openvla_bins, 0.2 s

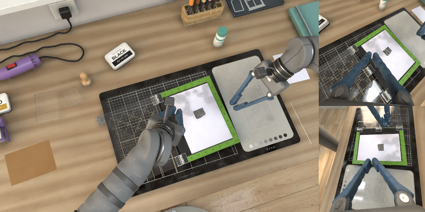R 242 -6 966, -57 55 62, -52 -82 25, 4. L 50 22 979, 26 -32 91, 90 41 -11, 4. Camera 1768, 3 -30 -95

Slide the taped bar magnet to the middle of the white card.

139 125 126 128 130 142 14 142 124 131 128 127 124 14
